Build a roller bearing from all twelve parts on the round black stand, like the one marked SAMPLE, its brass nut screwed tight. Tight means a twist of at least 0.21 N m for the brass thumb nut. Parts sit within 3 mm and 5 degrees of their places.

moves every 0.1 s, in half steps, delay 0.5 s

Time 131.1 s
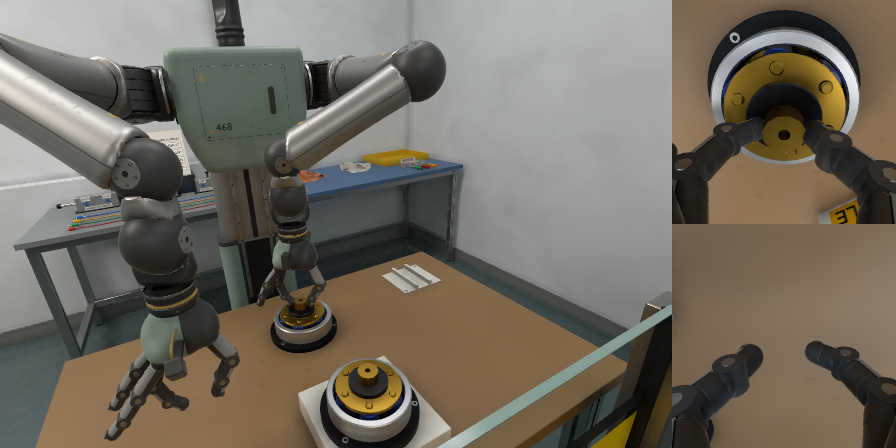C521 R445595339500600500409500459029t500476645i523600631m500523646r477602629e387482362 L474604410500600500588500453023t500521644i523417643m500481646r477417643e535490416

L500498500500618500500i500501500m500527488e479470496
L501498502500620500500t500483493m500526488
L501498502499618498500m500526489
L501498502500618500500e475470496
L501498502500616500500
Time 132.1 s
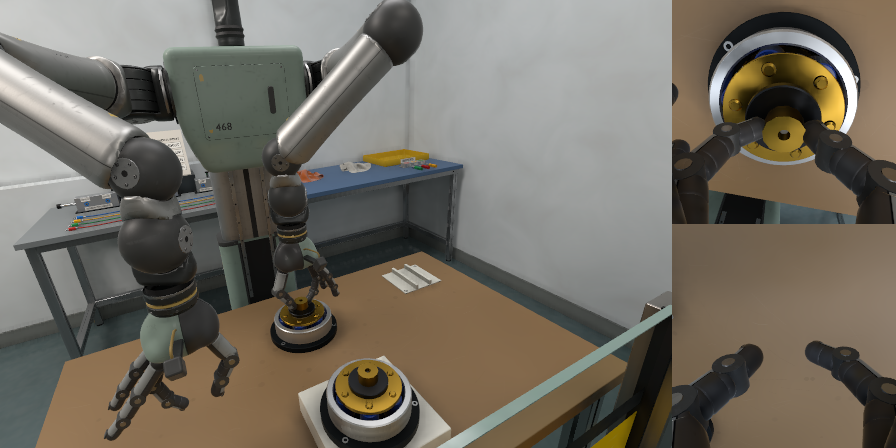C521 R445595339500600500409500459029t500476645i523600631m500523646r477602629e387482362 L474604410500600501409501459023t500521645i523422645m500480646r477423645e522475413

L501498502499618498500t500499500m500500501
L499498503500594500500t500501500m500499500
L499498503500546500500
Lm500500499
Lt500500499m500500499
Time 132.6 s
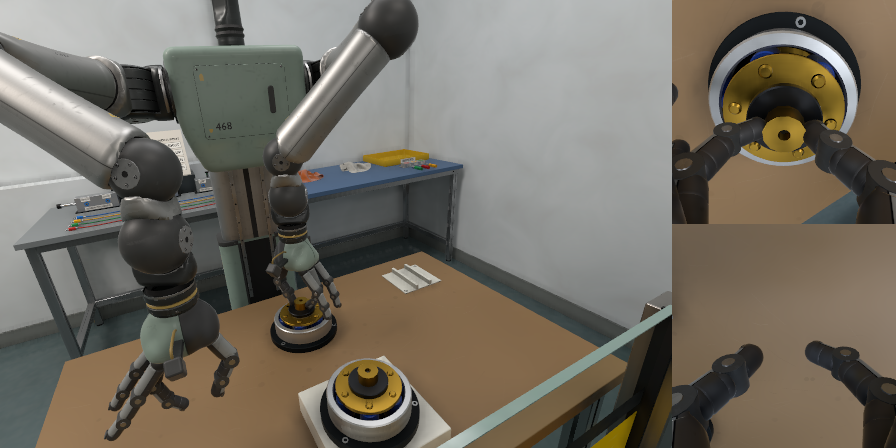C521 R445595339500600500409500459029t500476645i523600631m500523646r477602629e387482362 L474604410500600500422500563023t500522645i523422645m500481646r477423645e521473413

Lt500504500i500498499m500495500r500498499
L501498502500500500500t500505500i500488494m500494500r500487493
Lt500505500i500483491m500496500r500486492
L501498502500474500500t500502500i500484490r500486492
L499500503498426501500i500489492r500488492e543540503
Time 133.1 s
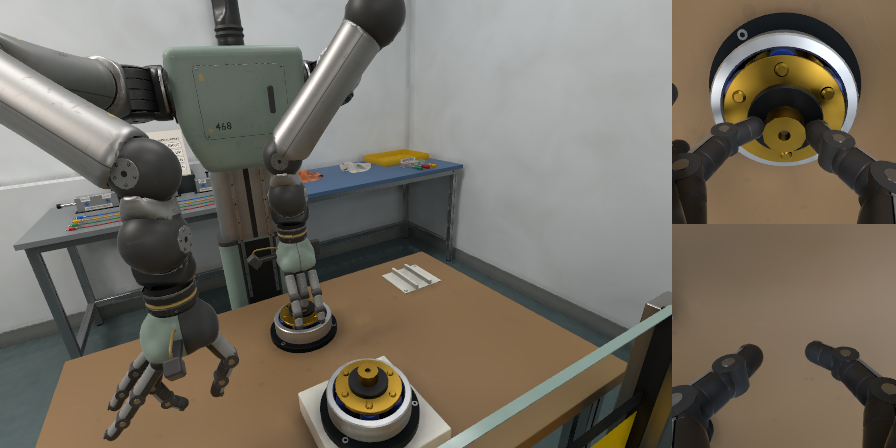C521 R445595339500600500409500459029t500476645i523600631m500523646r477602629e387482362 L474604409500600500466500594028t500524645i523422645m500478647r477423645e518470412

L500500504499394503500i500496496r500490493e572574509
L505500504501384502500r500492494
L504498502500382500500i500496497
L499498503500382500500i500495496r500498498
L498500504500382500500
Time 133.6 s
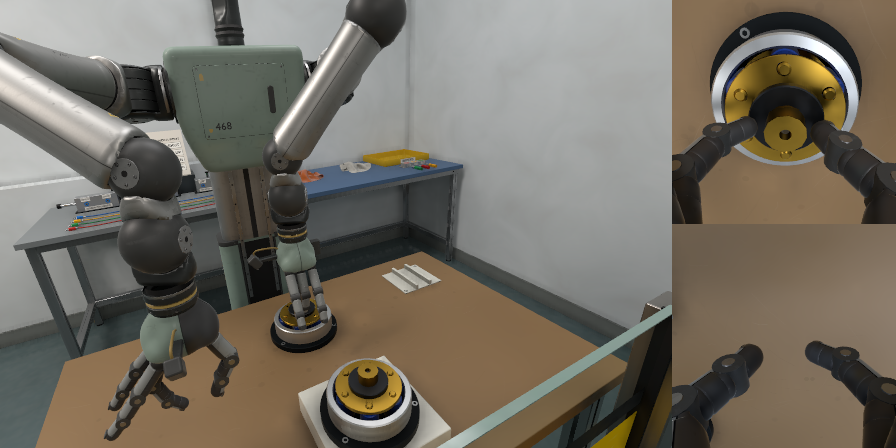C521 R445595339500600500409500459029t500476645i523600631m500523646r477602629e387482362 L474604409501600500452501587037t500529645i523405636m500473646r477407637e522474413

L499500503500382500500i500496497r500499499
L500498500498380501500i500496496r500497497
L501498502498380501500i500496496
L499500503500380500500r500497497
L499500503500382500500e509524504
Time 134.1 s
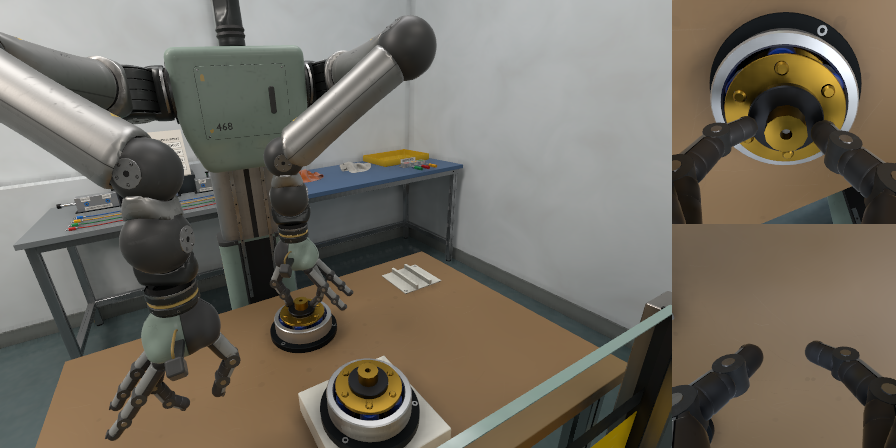C521 R445595339500600500409500459029t500476645i523600631m500523646r477602629e387482362 L474604410500600500400500498037t500529645i523403634m500473646r477399630e532486415

L499498503500380500500r500497497
L499498503498382501500e507516505
L501500502498382501500e505514504
L499500503500380500500
L500500504501380502500
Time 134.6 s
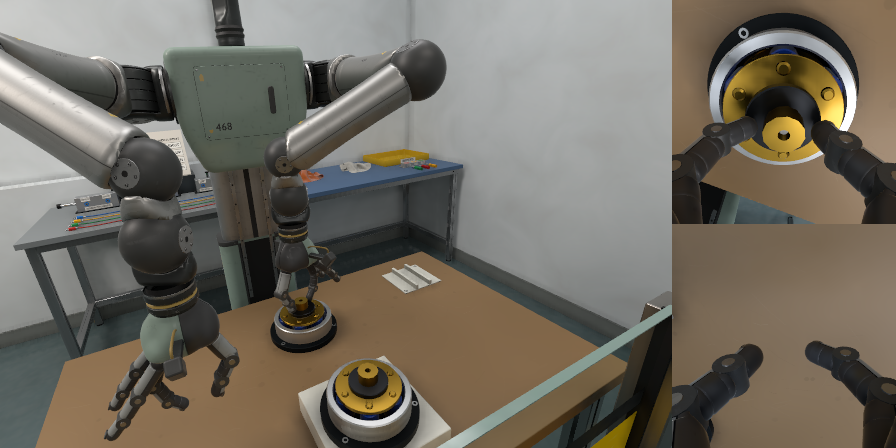C521 R445595339500600500409500459029t500476645i523600631m500523646r477602629e387482362 L474604409500600500459500409037t500529645i523398629m500473646r477399631e537494416

L501498502499382503500e512522509
L501498502498384501500e500498500
L499498503500382500500e496496498
L499498503500382500500
L499500503500380500500e503506501
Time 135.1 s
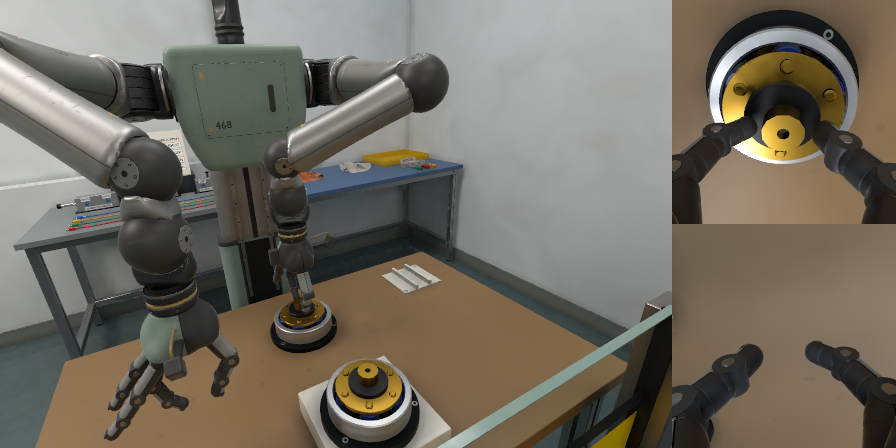C521 R445595339500600500409500459029t500476645i523600631m500523646r477602629e387481362 L474604410500600500564500423037t500529645i523398629m500473646r477400631e539500418

L501500502499380503500t500497500m500503500r500498498e500494500
L501498502498382501500t500493500m500507500e499490498
L499498503500406500500t500495500m500505500
L499498503500454500500t500495500m500505500
Lt500499500m500505500
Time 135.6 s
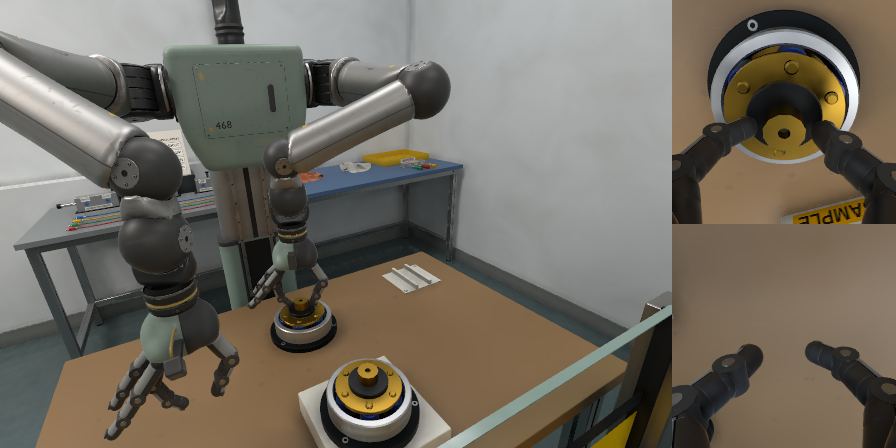C521 R445595339500600500409500459029t500476645i523600631m500523646r477602629e387482362 L474604410500600500597500522037t500529645i523398629m500473646r477400631e539501418

Lt500495499i500501501m500507498
Lt500485495i500504503m500521492r500500499
L500500504500528500500t500477490i500506505m500532484r500503503
L500500504500574500500i500506505m500530485r500506504e495482496
L499498503500608500500t500479491i500506505r500506504
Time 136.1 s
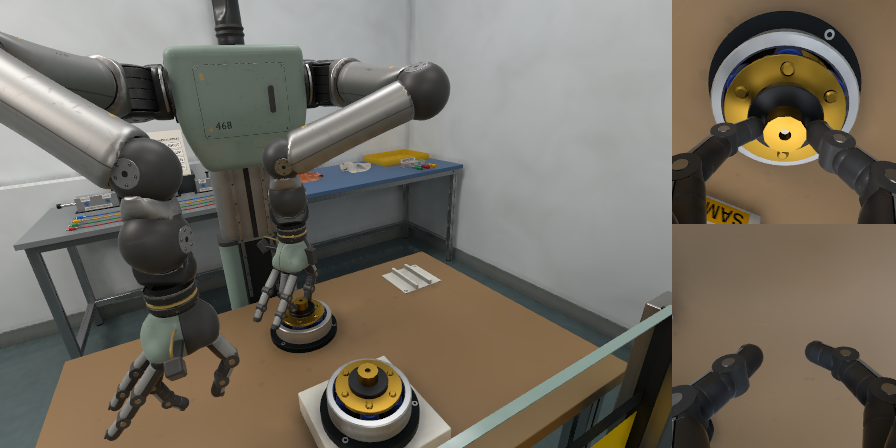C521 R445595339500600500409500459029t500476645i523600631m500523646r477602629e387482362 L474604409501600500555500583027t500524645i523398629m500479647r477400632e539501418

Re504502500 L501498502500618500500t500480492i500506505m500529486r500506504e492470493
L499498503502618499500i500507504r500507504
L499498503501620497500i500507504r500507504
L501498502499620498500i500507504m500529487r500507504e490472494
L501498502500620500500t500481493i500507504r500507504
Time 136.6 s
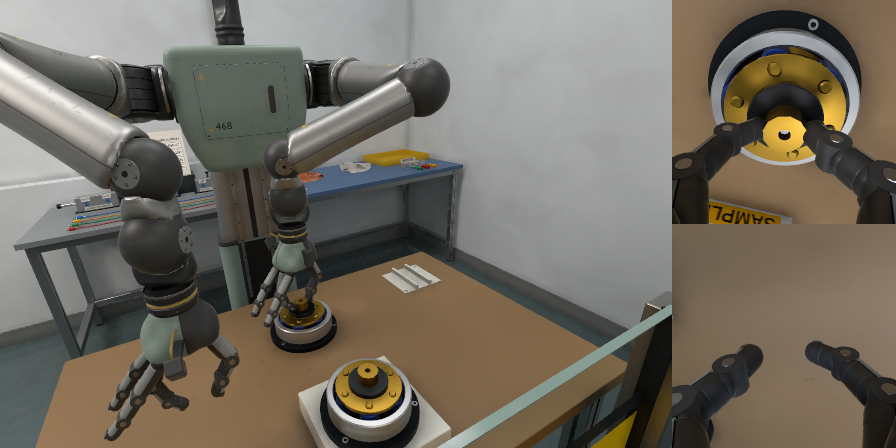C521 R445595339500600500409500459029t500476645i523600631m500523646r477602629e387482362 L474604410500600500587500549022t500521644i523404635m500481646r477407637e538498417

L501498502499620498500i500507504r500507503e484466493
L501498502499620498500i500507503m500528487
L501498502499620498500i500506503r500503501
L501498502499618498500
L501498502499618498500t500482493m500527488e481468495
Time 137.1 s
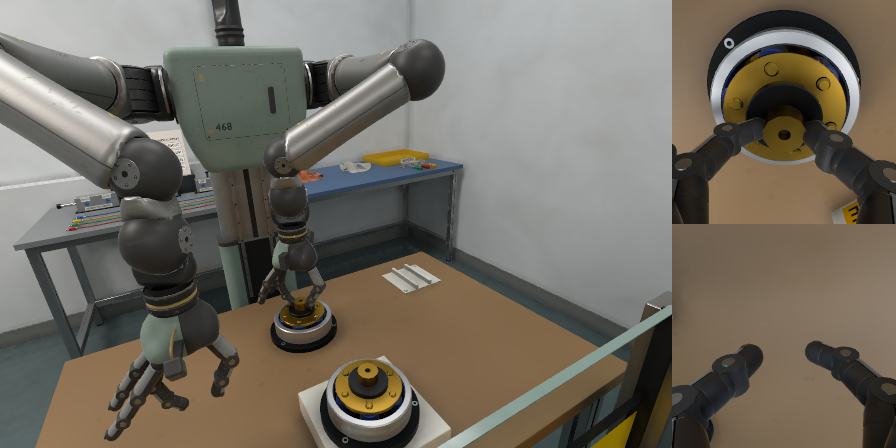C521 R445595339500600500409500459029t500476645i523600631m500523646r477602629e387482362 L474604410500600500583500444023t500522644i523414641m500481646r477417643e535491416

L500498500500618500500
L500498500500618500500
L500498500499618498500e476470495
L500498500499620498500
L498498501499620498500
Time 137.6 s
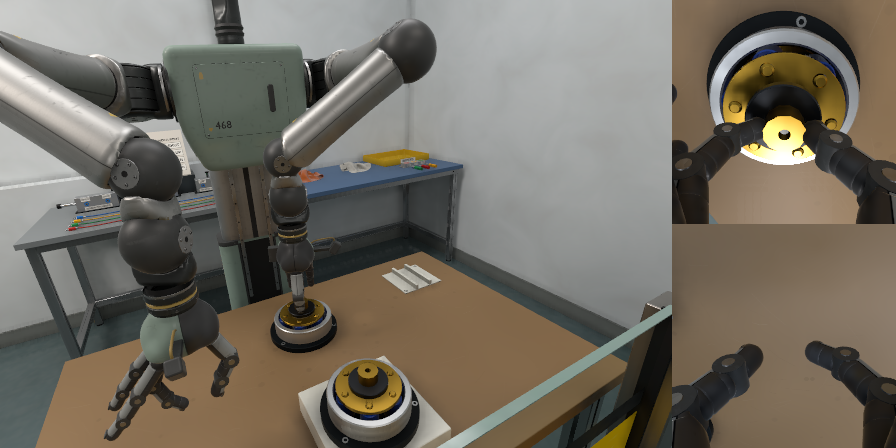C521 R445595339500600500409500459029t500476645i523600631m500523646r477602629e387481362 L474604410500600500485500401023t500521644i523422645m500481646r477422645e530483414

L500498500500620500500e496490500
L500498500500620500500
L501498502500618500500e498498501
L499498503500618500500e503498501
L498498501500620500500t500491497m500514495
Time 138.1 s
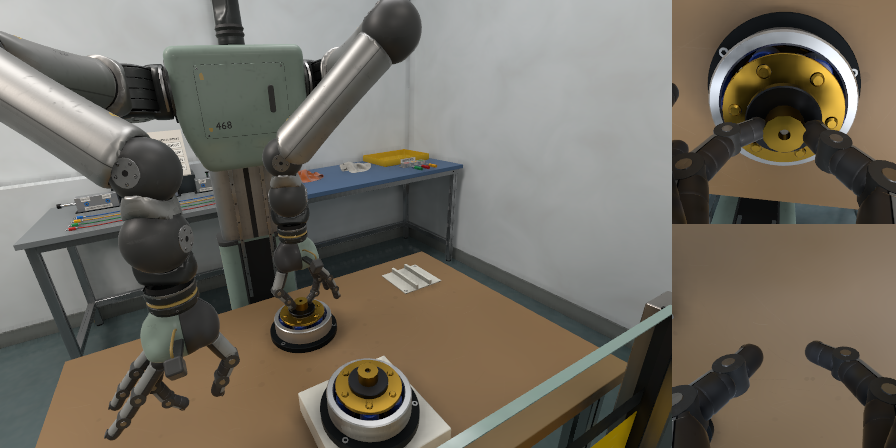C521 R445595339500600500409500459029t500476645i523600631m500523646r477602629e387481362 L474604410501600500405501469023t500521644i523423645m500481646r477422645e523475413

L498498501500618500500t500499500m500501500
L499498503500592500500t500501500m500499500
L499498503500546500500
Lm500500499
Lt500501500m500500499
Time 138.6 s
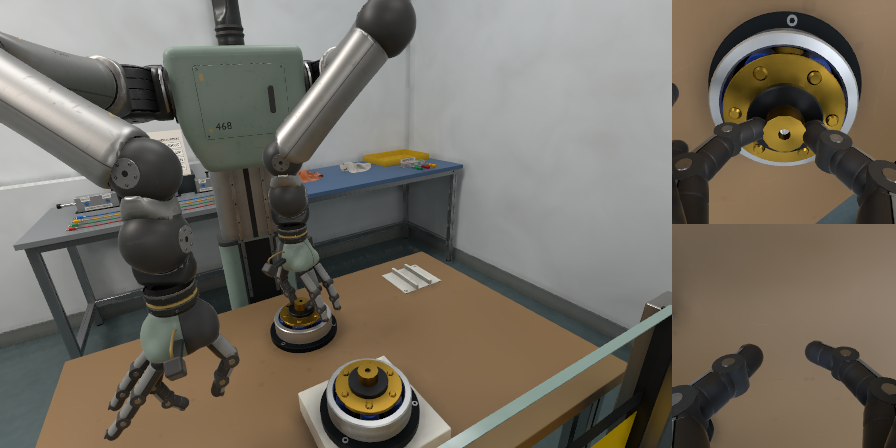C521 R445595339500600500409500459029t500476645i523600631m500523646r477602629e387481362 L474604410500600500430500572023t500522645i523423645m500481646r477422645e521473412

Lt500504500i500498499m500496500r500498499
Lt500506499i500487493m500494500r500488494
Lt500505500i500486492m500496501r500486492
Lt500502500i500486492m500498500r500484490
L501500502500474500500i500488492r500486490
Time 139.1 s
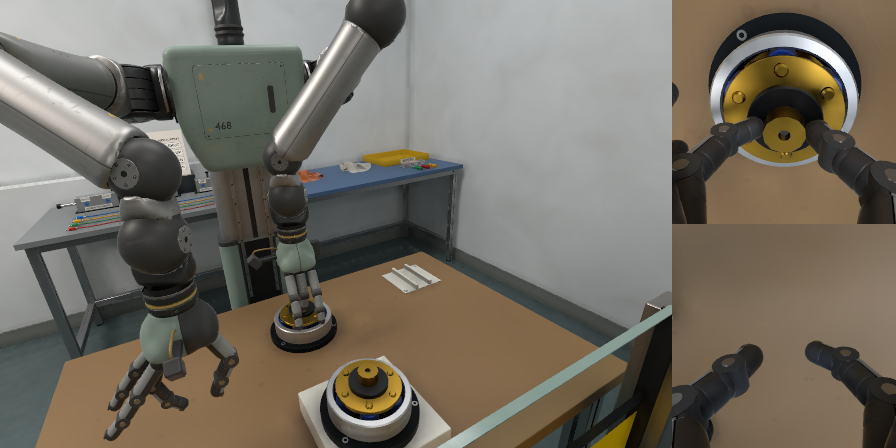C521 R445595339500600500409500459029t500476645i523600631m500523646r477602629e387482362 L474604409500600500466500594028t500524645i523423645m500478646r477422645e518471412

L499500503498430501500i500490493e539534503
L499498503498402501500i500492494r500494495e567566508
L504498502500392500500
L504500502500388500500i500498498
L499500503498390501500
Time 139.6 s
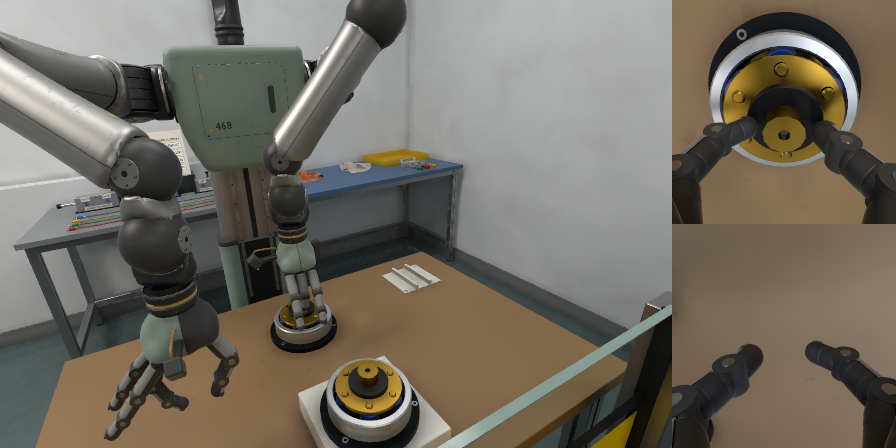C521 R445595339500600500409500459029t500476645i523600631m500523646r477602629e387481362 L474604409500600500459500591037t500529645i523406636m500474646r477404634e519471412

L499498503498390501500
L499498503500390500500i500497497
L498500501501388502500
L501500502498388501500
L502498503498390501500e513524506
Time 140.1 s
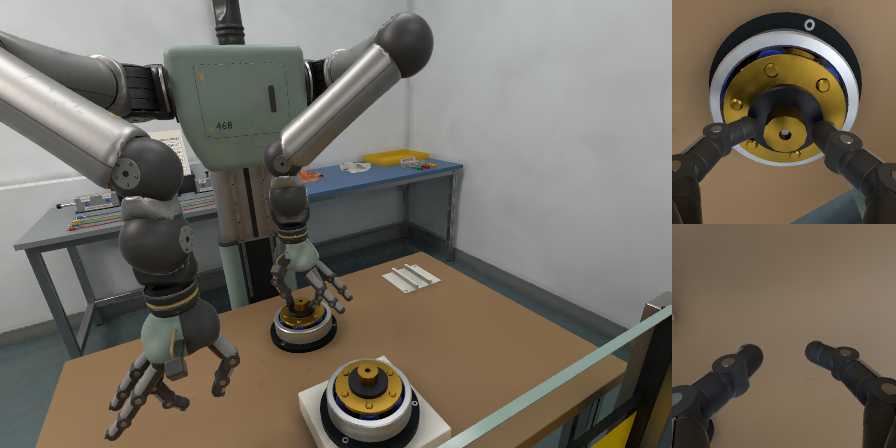C521 R445595339500600500409500459029t500476645i523600631m500523646r477602629e387481362 L474604410500600500401500516037t500529645i523399631m500474646r477398629e530484414

L499498503500392500500
L499498503500390500500
L499498503498388501500
L499500503498388501500e506512503
L501500502501390502500
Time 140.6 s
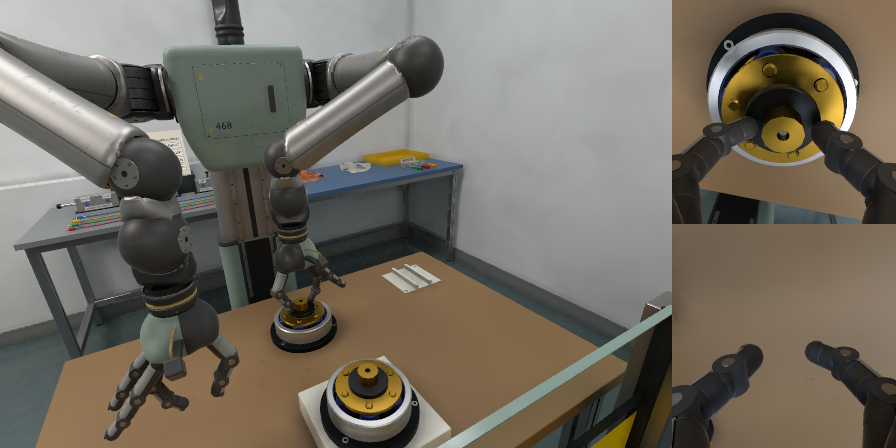C521 R445595339500600500409500459029t500476645i523600631m500523646r477602629e387482362 L474604409500600500436500423037t500529645i523400631m500474646r477398629e535492416

L498498501501390502500e507516505
L499500503500388500500
L499500503500388500500
L501500502498390501500e508520507
L501498502498390501500e502490499
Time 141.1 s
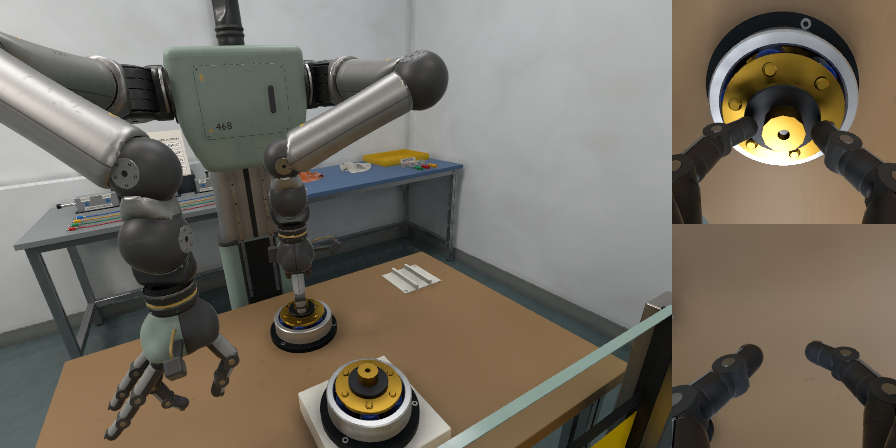C521 R445595339500600500409500459029t500476645i523600631m500523646r477602629e387481362 L474604409500600500533500406037t500529645i523400631m500474646r477398629e538497417

L500498504500390500500
L499498503500388500500t500497500i500498498m500503500e504510502
L499498503499388503500t500493500m500506500e498498501
L501498502498412501500t500490500m500509500e499488498
L501498502500458500500
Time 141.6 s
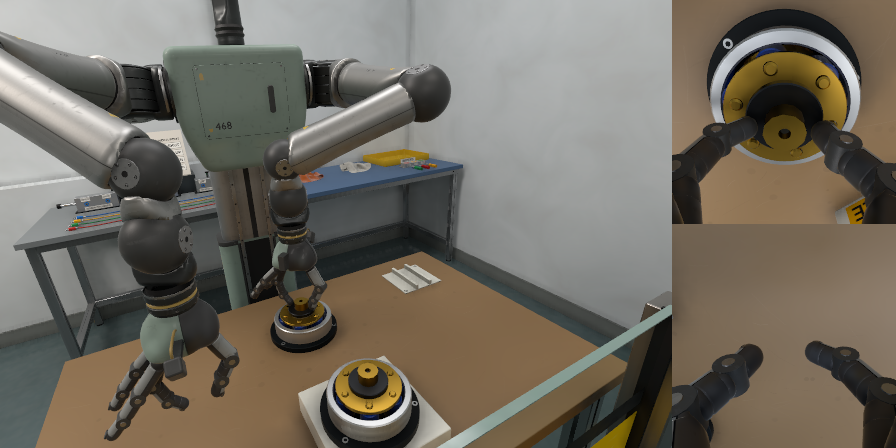C521 R445595339500600500409500459029t500476645i523600631m500523646r477602629e387482362 L474604409500600500598500481037t500529645i523400631m500474646r477398629e539501418

L499500503t500495498i500498498m500509497r500501501
Lt500486494i500501500m500522490r500504503
L499500503500500500500t500477489i500503503m500535481r500506505
Lt500476489i500505504m500535481r500506505
Lt500475489i500505503m500536481r500506505
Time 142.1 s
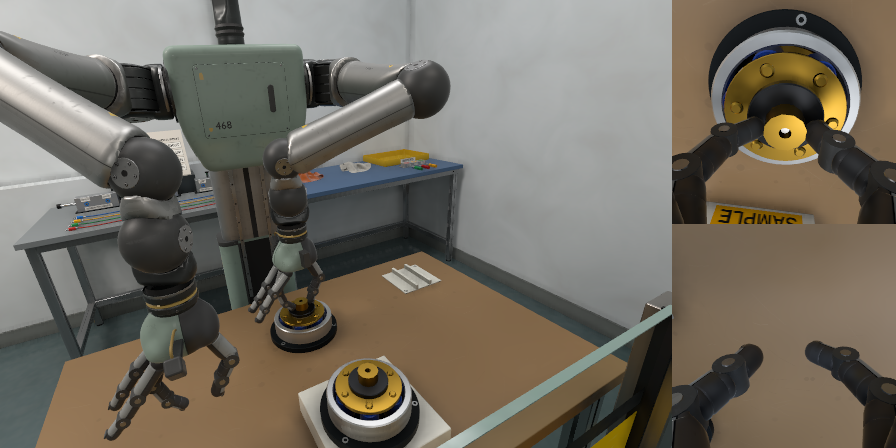C521 R445595339500600500409500459029t500476645i523600631m500523646r477602629e387481362 L474604409501600500582500558025t500523645i523401632m500479647r477398629e539500418

L499498503500524500500i500505503r500507505
L499498503500568500500i500505503r500507504
L499498503500600500500i500507504r500507504e492472493
L499498503500610500500i500507504r500507504
L499498503499610498500i500507504r500506503
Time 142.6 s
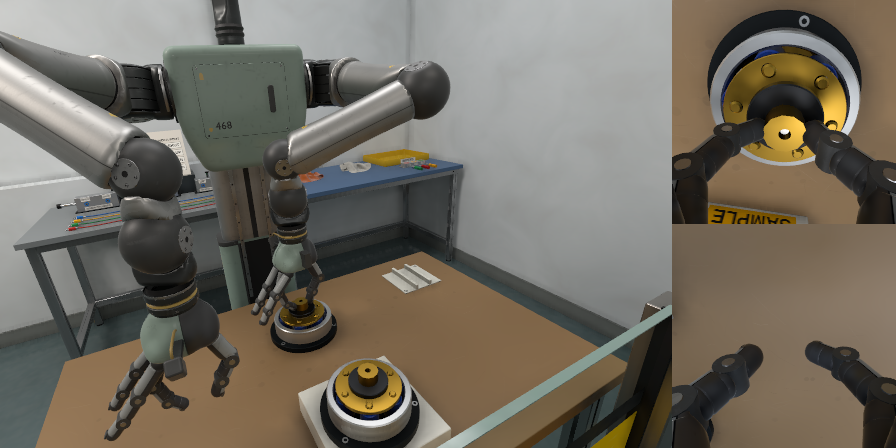C521 R445595339500600500409500459029t500476645i523600631m500523646r477602629e387481362 L474604409500600500581500558022t500521644i523407637m500481645r477405635e539501418

L499498503499610498500i500506503r500506503
L501498502500612500500i500505502r500505503e487472494
L501498502500612500500
L501498502499610498500i500503501r500504502
L501498502499610498500
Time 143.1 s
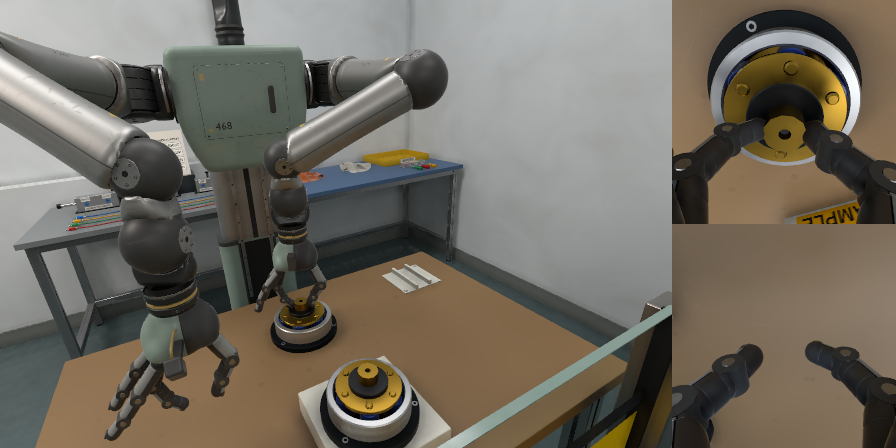C521 R445595339500600500409500459029t500476645i523600631m500523646r477602629e387482362 L474605409500600500597500478022t500521644i523416642m500481645r477415641e537495416

L501498502499612498500e483470494
L501498502499610498500
L501498502499612498500
L501498502500610500500e479472496
L501498502500608500500
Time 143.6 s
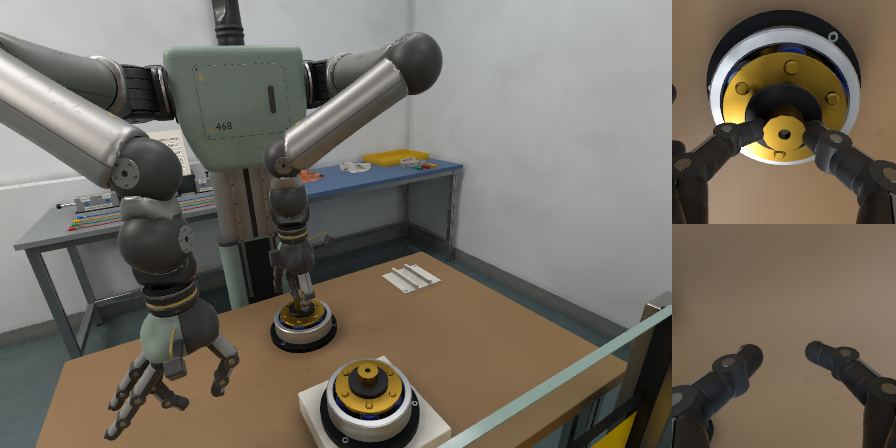C521 R445595339500600500409500459029t500476645i523600631m500523646r477602629e387482362 L474605410500600500530500404022t500521644i523422645m500481646r477421644e533488415

L501496502499610498500e497496499
L500496500499612498500
L500498500500612500500e505504501
L501498502500612500500
L501498502500610500500e505500501
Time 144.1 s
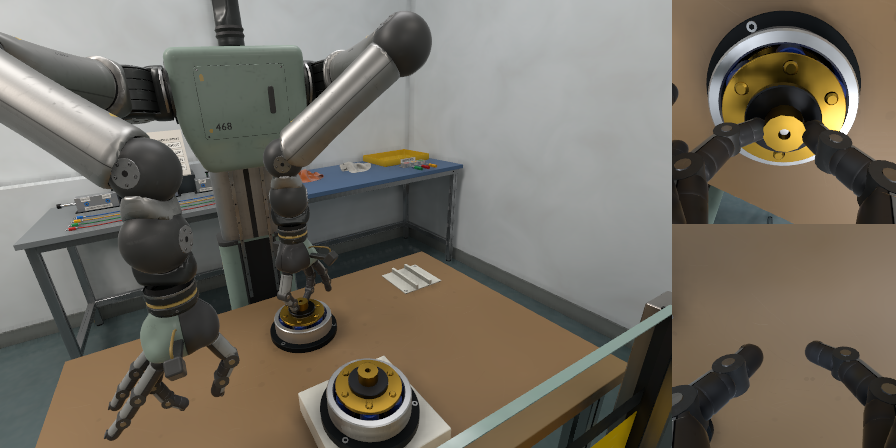C521 R445595339500600500409500459029t500476645i523600631m500523646r477602629e387482362 L474605410500600500433500426022t500521644i523422645m500481646r477422645e528480413

L500498500499610498500e503506501
L500498500500610500500
L501496502500588500500
L501498502500544500500
L502498503500512500500
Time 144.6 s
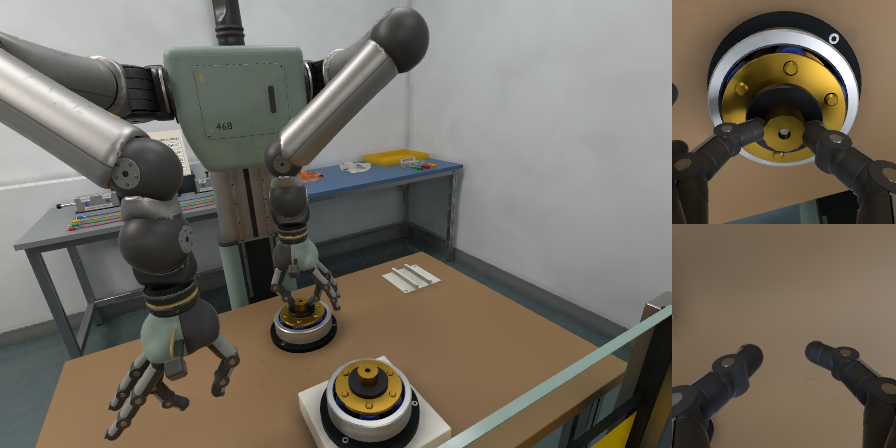C521 R445595339500600500409500459029t500476645i523600631m500523646r477602629e387481362 L474605410500600500402500521022t500521644i523422645m500481646r477422645e528480413

hold
hold
Lt500487496m500520493
Lt500499500m500501500
Lt500501500m500499500
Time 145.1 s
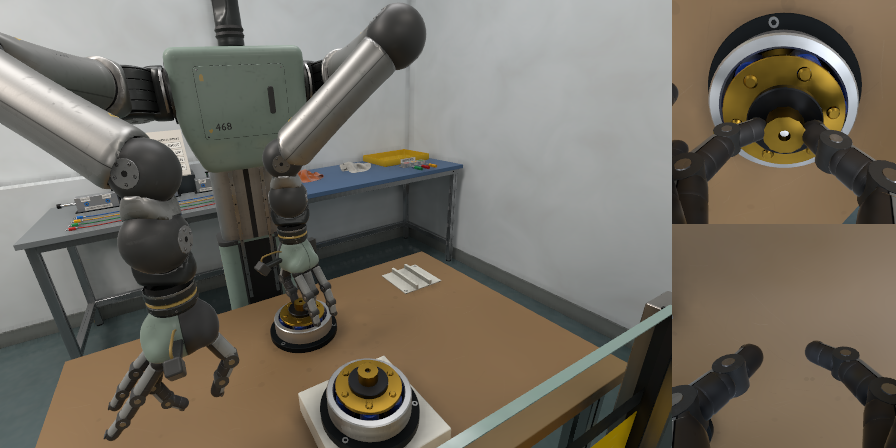C521 R445595339500600500409500459029t500476645i523600631m500523646r477602629e387482362 L474605409500600500430500572022t500521644i523422645m500481646r477422645e526479413

hold
Lt500500499m500500499
Lt500500499i500498499m500499500r500498499
Lt500504500i500497499m500495500r500497499
Lt500509500i500488494m500491500r500487493
Lt500513500i500486492m500490500r500483490
Lt500508500i500486492r500484490
Li500487491r500488491
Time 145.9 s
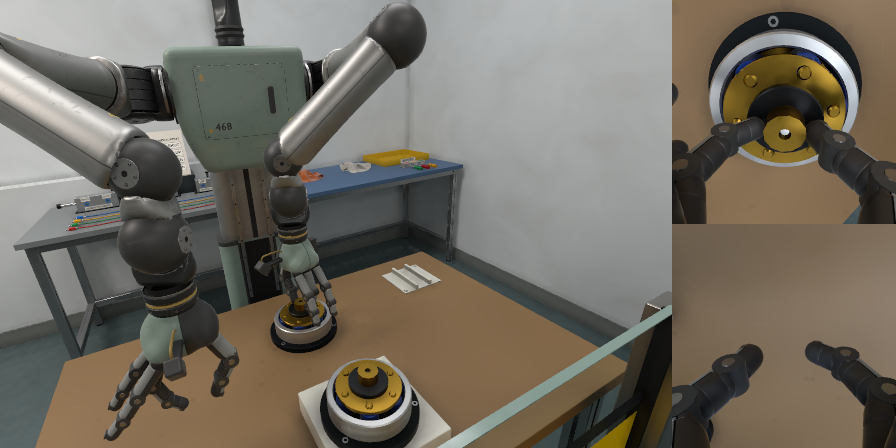C521 R445595339500600500409500459029t500476645i523600631m500523646r477602629e387482362 L474605409500600500431500572028t500524644i523422645m500478646r477422644e526479413

Li500490492r500493494
Lr500496496
Lr500497498
Li500496496
hold
